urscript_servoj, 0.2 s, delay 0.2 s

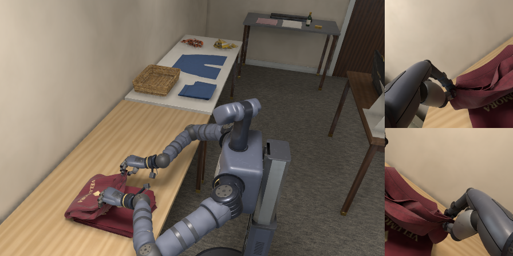R joints 55 36 -76 116 -10 -73 80, 595 -78 166, 60 5 -80, 80 5 60, 2, tips 11 32 123, 21 47 125, 5 50 127, -12 47 122, -28 49 109. L joints 73 48 -94 116 -6 -57 92, 609 122 174, 59 -12 -80, -78 16 -60, 0, tips 16 -39 124, 21 -53 126, 9 -53 127, -13 -47 121, -28 -49 109. Torso joints 700. Base. Camera 95 1032 1254, 12 -82 -56, -99 -17 4
servoj([0.9546, 0.6257, -1.3272, 2.0220, -0.1789, -1.2808, 1.3969]) # right
rq_move(249) # right
set_thumb([0.011, 0.032, 0.123]) # right
set_index([0.021, 0.047, 0.125]) # right
set_middle([0.005, 0.050, 0.127]) # right
set_ring([-0.012, 0.047, 0.122]) # right
set_little([-0.028, 0.049, 0.109]) # right
servoj([1.2680, 0.8386, -1.6488, 2.0275, -0.0996, -0.9986, 1.6069]) # left
rq_move(255) # left
set_thumb([0.016, -0.039, 0.124]) # left
set_index([0.021, -0.053, 0.126]) # left
set_middle([0.009, -0.053, 0.127]) # left
set_ring([-0.013, -0.047, 0.121]) # left
set_little([-0.028, -0.049, 0.109]) # left
set_torso([0.700])
set_base([0.000, 0.000, 0.0000])

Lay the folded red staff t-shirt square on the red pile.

servoj([0.9172, 0.6321, -1.3445, 2.0557, -0.2562, -1.3096, 1.4195]) # right
rq_move(255) # right
set_thumb([0.019, 0.063, 0.109]) # right
set_index([0.018, 0.029, 0.115]) # right
set_middle([0.005, 0.037, 0.119]) # right
set_little([-0.028, 0.048, 0.110]) # right
servoj([1.2423, 0.8525, -1.6733, 2.0655, -0.1833, -1.0314, 1.6520]) # left
set_thumb([0.020, -0.072, 0.106]) # left
set_index([0.020, -0.033, 0.116]) # left
set_middle([0.005, -0.039, 0.119]) # left
set_little([-0.027, -0.049, 0.109]) # left
set_base([0.000, 0.000, -0.0004])
